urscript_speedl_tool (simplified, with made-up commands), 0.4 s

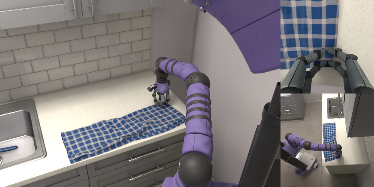R 118 933 1261, 0 100 0, -57 0 82, 4, tips 18 -10 146, 18 10 147, -18 10 146, -18 -10 146. Camera 1860, 0 57 82, 100 0 0

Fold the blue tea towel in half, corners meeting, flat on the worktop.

speedl(in_tool([-0.072, 0.000, 0.000, -0.02, 0.01, 0.18]), a=5)
rq_move(247)
set_thumb([0.000, 0.000, 0.000])
set_index([0.000, 0.000, 0.000])
set_middle([0.000, 0.000, 0.000])
set_ring([0.000, 0.000, 0.000])
